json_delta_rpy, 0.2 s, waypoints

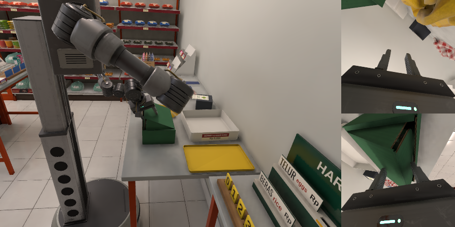R 336 -67 125, 42 37 -83, -91 13 -39, 66. L 399 221 138, 95 -31 5, 30 86 -42, 40. Base. Camera 182 -997 635, 25 85 -47, 97 -25 5

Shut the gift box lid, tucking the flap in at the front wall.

{"right": {"position": {"x": -3.0, "y": -1.8, "z": -5.7}, "rotation": {"roll": 1.0, "pitch": 6.4, "yaw": 0.1}, "grip": 0.73}, "left": {"position": {"x": 57.4, "y": 32.1, "z": -6.2}, "rotation": {"roll": -14.9, "pitch": 8.7, "yaw": -8.4}}}
